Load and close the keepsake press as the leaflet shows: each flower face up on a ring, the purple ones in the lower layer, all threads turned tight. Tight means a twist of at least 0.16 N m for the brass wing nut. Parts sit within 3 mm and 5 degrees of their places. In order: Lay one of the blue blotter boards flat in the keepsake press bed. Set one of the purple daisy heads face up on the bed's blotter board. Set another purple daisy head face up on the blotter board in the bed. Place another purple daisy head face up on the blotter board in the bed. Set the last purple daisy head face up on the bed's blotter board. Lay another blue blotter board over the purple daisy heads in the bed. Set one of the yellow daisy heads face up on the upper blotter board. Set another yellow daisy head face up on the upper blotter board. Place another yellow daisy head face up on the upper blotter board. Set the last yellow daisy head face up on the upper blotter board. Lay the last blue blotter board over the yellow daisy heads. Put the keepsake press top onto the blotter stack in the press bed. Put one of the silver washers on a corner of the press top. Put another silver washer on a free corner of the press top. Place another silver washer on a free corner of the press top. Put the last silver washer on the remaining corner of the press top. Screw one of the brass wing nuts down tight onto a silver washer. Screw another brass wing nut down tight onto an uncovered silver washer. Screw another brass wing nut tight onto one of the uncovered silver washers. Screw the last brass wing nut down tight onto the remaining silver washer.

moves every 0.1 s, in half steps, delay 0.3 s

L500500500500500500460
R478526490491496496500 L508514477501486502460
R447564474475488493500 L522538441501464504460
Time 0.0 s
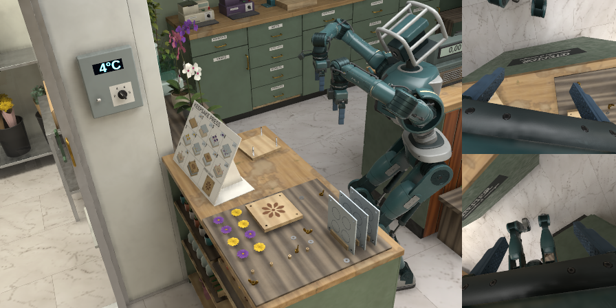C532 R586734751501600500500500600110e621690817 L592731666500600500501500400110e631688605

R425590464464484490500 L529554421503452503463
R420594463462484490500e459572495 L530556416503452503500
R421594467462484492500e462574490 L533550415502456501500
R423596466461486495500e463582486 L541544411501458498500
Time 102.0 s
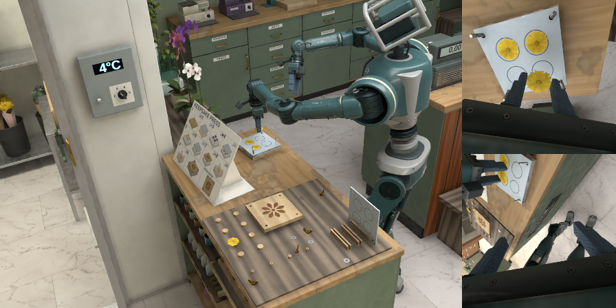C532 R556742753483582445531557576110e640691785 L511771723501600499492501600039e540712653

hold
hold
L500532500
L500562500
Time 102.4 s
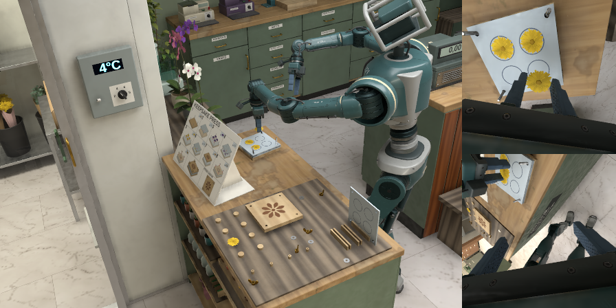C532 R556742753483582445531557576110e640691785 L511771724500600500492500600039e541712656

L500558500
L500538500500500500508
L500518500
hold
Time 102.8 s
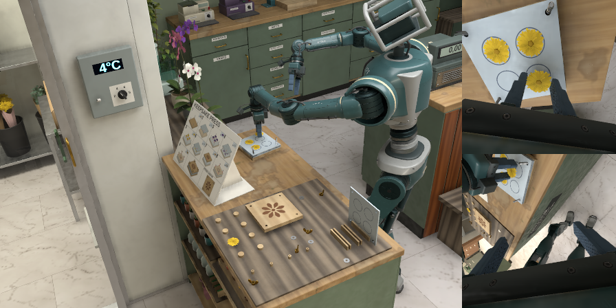C532 R556742753483582445531557576110e640691785 L511780724500600500492500600039e543715657

hold
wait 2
L500462500
L500426494500500500505
L498418463500502500500
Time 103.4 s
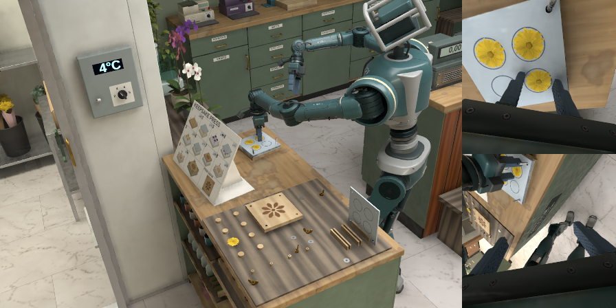C532 R556742753483582445531557576110e640691785 L511783724500600500492500600047e544717658

L496428430500506500500
L495434406501508498500
L496438393501508498500
L494444387501508496500
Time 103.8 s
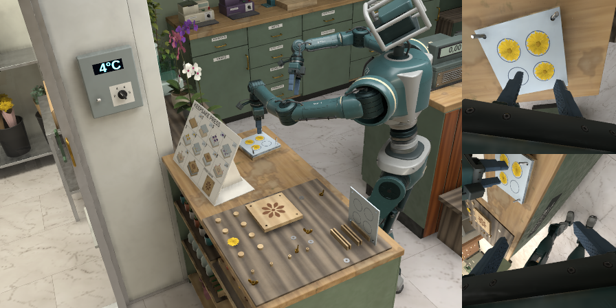C532 R556742753483582445531557576110e640691785 L510768719499600500493500600052e539713652

L495448385501508496500
L495452383501506496500
L492458381503504495500
L491462378502504493500
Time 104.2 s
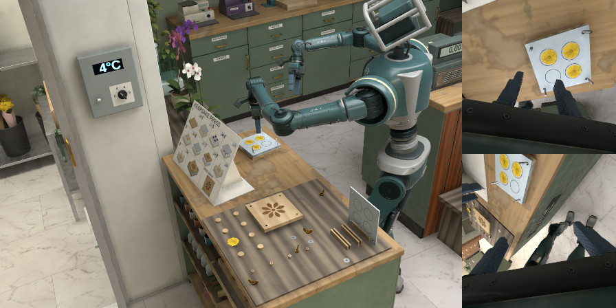C532 R556742753483582445531557576110e640691785 L509755695500600502499498600052e532709627

L491468378502504493500
L491476376505504494500
L489482376505504494500
L486486375502502493500
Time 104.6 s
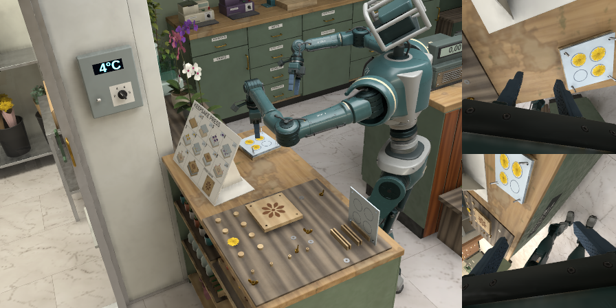C532 R556742753483582445531557576110e640691785 L508745668503600504503496600052e533705602

L486494375502502493500
L483502378503500495500
L480508377503500497500
L479514377
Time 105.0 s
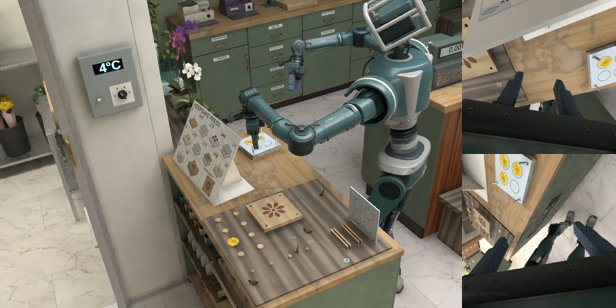C532 R556742753483582445531557576110e640691785 L505741640507600506505493600052e542701580

L477522378502498499500
L474530383
L470538384
L466544385498498501500
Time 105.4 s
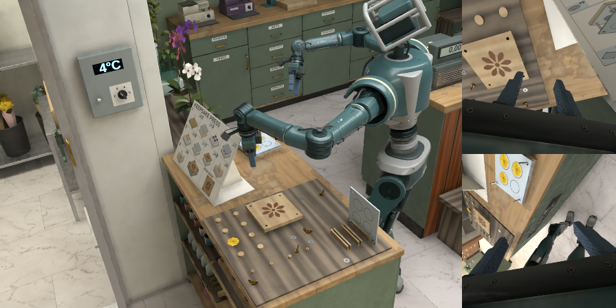C532 R556742753483582445531557576110e640691785 L501744613509599508505491600052e554696565

L463550388497498503500
L461556395495498506500
L459562397493498506500
L457568402492498509500
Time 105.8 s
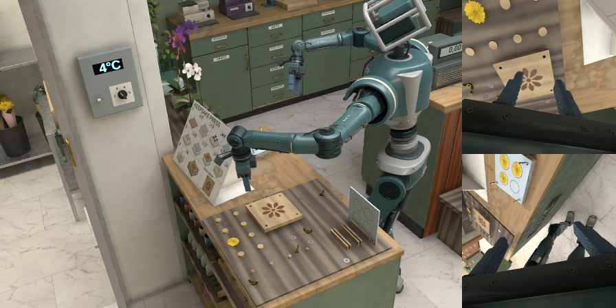C532 R556742753483582445531557576110e640691785 L494752587509599508503491600052e560693559

L454574407492498509500
L457576423492500509500
L464572442492500509500
L481544470
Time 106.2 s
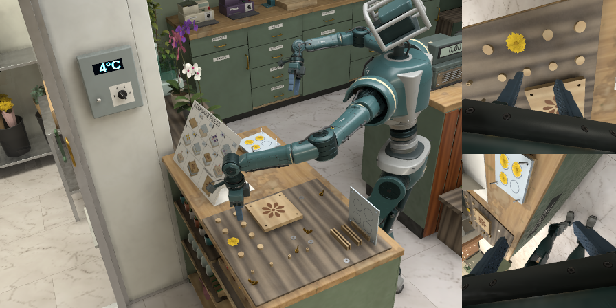C532 R556742753483582445531557576110e640691785 L485766564504600504502496600052e557697562

L494516493
hold
hold
hold
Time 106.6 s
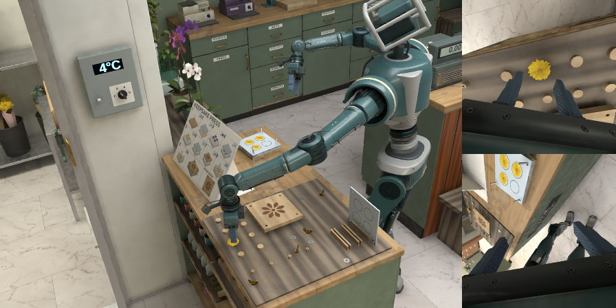C532 R555742753483582445531557576110e640691785 L480778553500600501502499600052e550705570

hold
hold
hold
L500502500
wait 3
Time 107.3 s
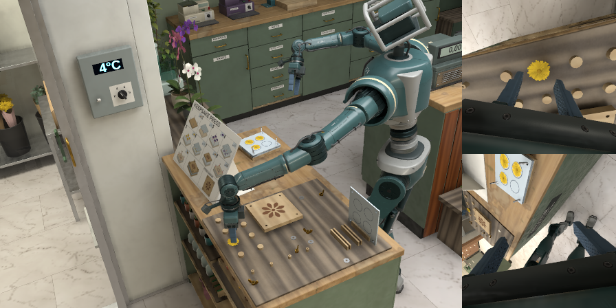C532 R556742753483582445531557576110e640691785 L480778553500600500502500600052e550705570

L494516502
L492532500
L492534500
L496526499498500501500
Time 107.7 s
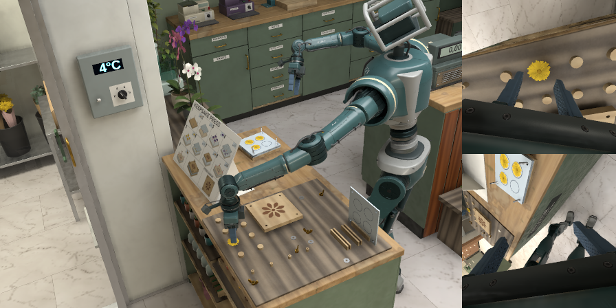C532 R556742753483582445531557576110e640691785 L479779553500600500502500600052e550705570

hold
L501504498
hold
L500500500500500500497
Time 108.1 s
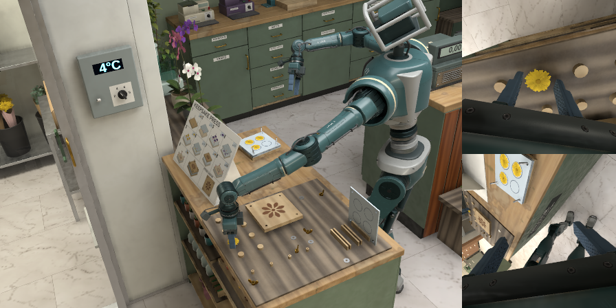C532 R555742753483582445531557576110e640691785 L478785553500600500502500600052e547710576

hold
L500500500500500500497
hold
L499500502500500500497
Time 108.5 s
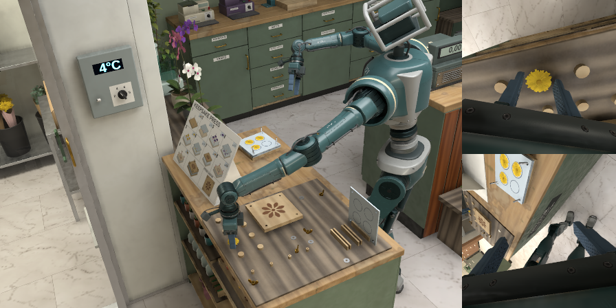C532 R556742753483582445531557576110e640691785 L478786553500600500502500600049e547710576

hold
L500500500500500500497
hold
L500500500500500500497
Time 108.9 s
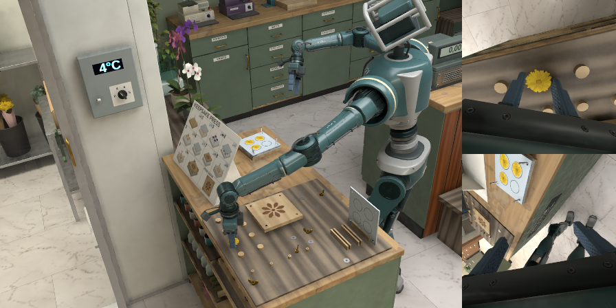C532 R556742753483582445531557576110e640691785 L478786553500600500502500600043e547710576

hold
L500500500500500500497
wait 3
L501466512501500498500
L506432527503500495500
L513418552504498493500
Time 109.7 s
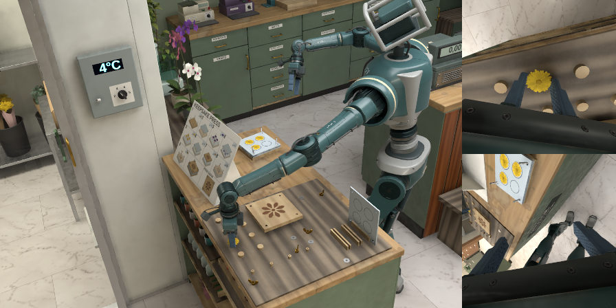C532 R556742753483582445531557576110e640691785 L478786553500600500502500600039e547710576

L519416578505498490500
L525420591507500490500
L530424595506500492500
L535428598506500492500
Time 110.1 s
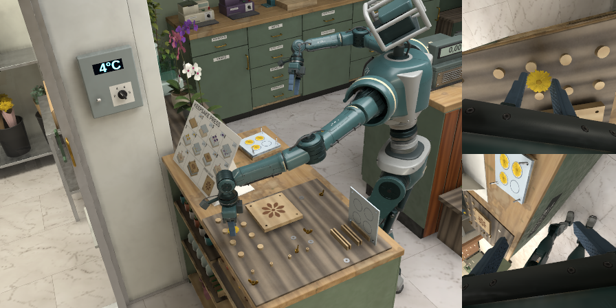C532 R556742753483582445531557576110e640691785 L479774560503600502501498600039e550704570

L539434599
L541442605503500495500
L544450608503500495500
L545456610
